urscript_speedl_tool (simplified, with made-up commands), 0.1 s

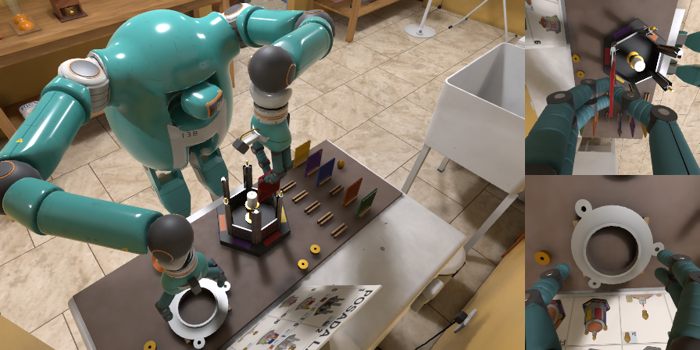R -143 690 287, 0 100 1, 76 -1 64, 104, tips 0 -61 145, 12 60 147, -12 60 147. L 16 511 476, 0 100 0, -64 0 77, 0, tips 0 7 145, 12 -8 146, -12 -8 146. Base. Camera 777, 0 74 67, 100 0 0

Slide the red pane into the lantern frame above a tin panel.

right: speedl(in_tool([0.000, 0.000, 0.000, 0.00, 0.00, 0.00]), a=5)
right: rq_move(44)
right: set_thumb([0.000, 0.000, 0.000])
right: set_index([0.000, 0.000, 0.000])
right: set_middle([0.000, 0.000, 0.000])
left: speedl(in_tool([0.007, 0.001, 0.035, 0.10, 0.00, 0.04]), a=5)
left: rq_move(255)
left: set_thumb([0.000, 0.000, 0.000])
left: set_index([0.000, 0.000, 0.000])
left: set_middle([0.000, 0.000, 0.000])
set_base([0.000, 0.000, 0.00])
